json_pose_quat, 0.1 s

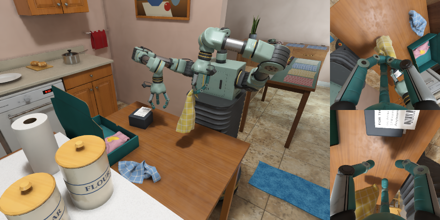R 433 -191 162, 0 0 -100, -97 25 0, 55, tips 0 -36 147, 30 18 147, -31 18 147. L 456 65 330, 21 -8 -97, 98 -3 21, 0, tips 0 5 146, 6 -2 144, -8 -8 145. Base. Camera 1215 463 710, -69 -53 -50, -61 80 -1
{"right": {"position": [0.433, -0.191, 0.162], "rotation": [0.001, -0.614, 0.789, 0.000], "gripper": 0.055, "thumb": [0.000, -0.036, 0.147], "index": [0.030, 0.018, 0.147], "middle": [-0.031, 0.018, 0.147]}, "left": {"position": [0.456, 0.065, 0.330], "rotation": [0.103, 0.716, 0.689, 0.048], "gripper": 0.000, "thumb": [0.000, 0.005, 0.146], "index": [0.006, -0.002, 0.144], "middle": [-0.008, -0.008, 0.145]}, "base": [0.000, 0.000, 0.000]}

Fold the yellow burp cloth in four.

{"right": {"index": [0.031, 0.018, 0.147]}, "left": {"position": [0.451, 0.069, 0.359], "rotation": [0.119, 0.674, 0.728, 0.052], "gripper": 0.036, "thumb": [0.000, -0.024, 0.124], "index": [-0.024, 0.014, 0.115], "middle": [0.024, 0.013, 0.116]}}
